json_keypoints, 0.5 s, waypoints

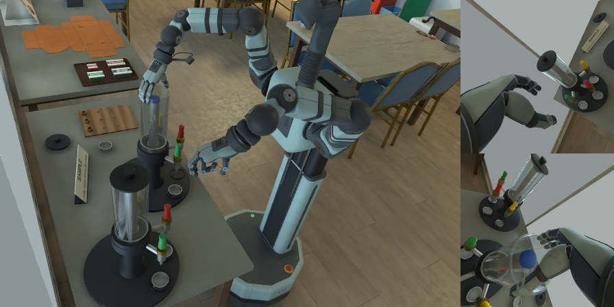R 531 -201 1192, -6 -3 -100, 86 50 -7, 81, tips 13 -19 99, 18 88 104, 3 89 106, -10 86 104. L 571 275 1286, -1 0 -100, -93 37 1, 55, tips 13 -5 104, 20 -73 105, 6 -73 106, -8 -34 55. Base. Camera 929 827 1939, -45 -60 -66, -87 47 16
{"right": {"points": [537.3, -197.0, 1311.8, 487.3, -226.5, 1195.4, 573.9, -175.8, 1188.8], "thumb": [12.5, -18.7, 99.4], "index": [17.7, 88.1, 103.6], "middle": [3.5, 88.5, 105.8], "ring": [-10.4, 85.8, 103.6]}, "left": {"points": [572.1, 275.5, 1406.4, 535.9, 288.7, 1286.7, 605.7, 261.1, 1286.1], "thumb": [12.7, -5.2, 104.5], "index": [20.2, -72.8, 105.4], "middle": [5.7, -72.9, 105.6], "ring": [-8.4, -33.8, 55.4]}, "base": [0.0, 0.0, 0.000]}

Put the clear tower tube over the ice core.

{"right": {"points": [534.1, -198.9, 1308.0, 487.5, -226.4, 1189.8, 573.6, -175.9, 1186.3], "thumb": [10.5, 14.3, 105.4], "index": [16.7, 63.1, 107.6], "middle": [3.5, 69.6, 106.8], "ring": [-9.4, 76.8, 104.6]}, "left": {"points": [571.9, 276.1, 1406.3, 535.5, 289.6, 1286.7, 605.7, 261.8, 1286.0], "thumb": [12.6, -5.3, 104.5], "index": [20.1, -72.8, 105.4], "middle": [5.6, -73.0, 105.6], "ring": [-8.4, -34.0, 55.0]}, "base": [0.0, -0.1, 0.000]}
